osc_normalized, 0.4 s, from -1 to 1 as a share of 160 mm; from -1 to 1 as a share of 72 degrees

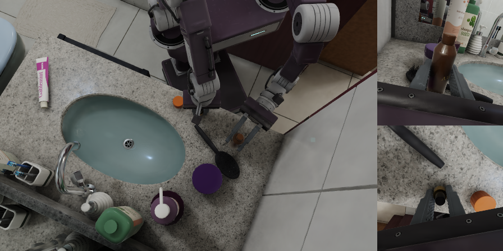R 329 -187 16, 0 0 -100, -34 -94 0, 24. L 481 -132 75, 50 -86 -10, -87 -50 0, 34. Camera 594 -332 1005, -23 9 -97, 35 94 0

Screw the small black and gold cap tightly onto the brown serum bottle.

[0.014, 0.007, 0.175, 0.000, 0.000, 0.004, 0.80, 0.000, 0.000, 0.000, 0.000, 0.000, 0.000, 0.55]
